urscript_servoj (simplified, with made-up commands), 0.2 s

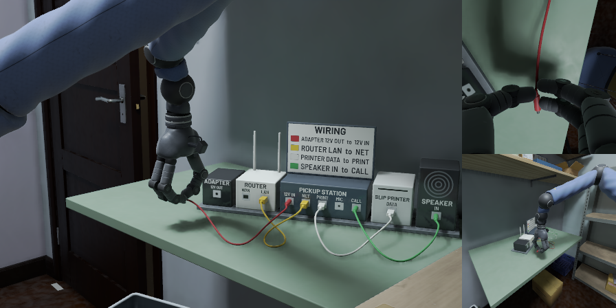R joints 126 30 -121 123 -62 18 -7, 634 -99 61, 3 4 -100, -99 -13 -3, 2, tips 0 -16 159, 15 6 160, -15 11 160. Torso joints 543. Base. Camera -68 -1240 474, 58 78 -22, 80 -60 0
servoj([2.2014, 0.5287, -2.1097, 2.1525, -1.0768, 0.3147, -0.1304])
rq_move(252)
set_thumb([0.000, -0.016, 0.159])
set_index([0.015, 0.006, 0.160])
set_middle([-0.015, 0.011, 0.160])
set_torso([0.543])
set_base([0.000, 0.000, 0.0000])

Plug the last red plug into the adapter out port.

servoj([2.1982, 0.5147, -2.1007, 2.1225, -1.1167, 0.3024, 0.1875])
rq_move(255)
set_thumb([0.000, -0.010, 0.156])
set_index([0.015, 0.003, 0.158])
set_middle([-0.015, 0.006, 0.158])
